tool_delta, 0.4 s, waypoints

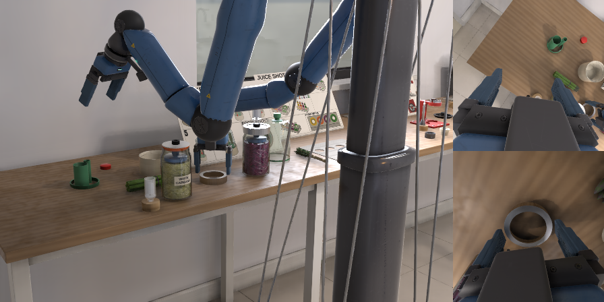R -43 559 1737, 0 100 0, -98 0 18, 94. L -341 264 1453, -46 85 26, 50 0 87, 94. Base. Camera 597, 0 27 96, 100 0 0

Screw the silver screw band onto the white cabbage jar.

R500500522500500500500 L500500500 B500500500
